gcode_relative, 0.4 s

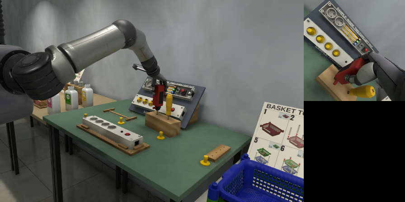R 691 -210 189, 6 5 -100, 94 -34 4, 37, tips 12 18 105, 18 68 106, 2 65 106, -11 66 102. Base. Camera -307 -666 433, 87 42 -26, 45 -89 5

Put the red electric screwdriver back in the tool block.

G91 G1 X0.1 Y-0.1 Z-1.4 A0.0 B0.0 C0.0 S23.9
M100 (thumb) 0.8 -28.7 9.0
M100 (index) -0.4 4.8 0.6
M100 (middle) -0.9 21.6 7.5
M100 (ring) -0.3 4.0 0.3
